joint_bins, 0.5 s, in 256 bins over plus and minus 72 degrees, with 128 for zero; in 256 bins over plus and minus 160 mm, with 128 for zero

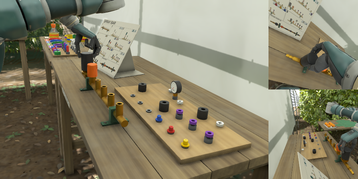R joints 104 -3 -95 104 -111 98 -64, 433 179 148, 0 0 -100, 98 -18 0, 45, tips 14 15 125, 25 75 126, 5 75 125, -10 43 56, -22 42 51. Torso joints 660. Base. Camera 95 -815 369, 48 81 -34, 87 -49 4

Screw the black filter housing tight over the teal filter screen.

132 104 119 78 178 155 205 80 128 128 128 128 127 128 129 128 128 128 128 128 128 128 128 128 128 128 128
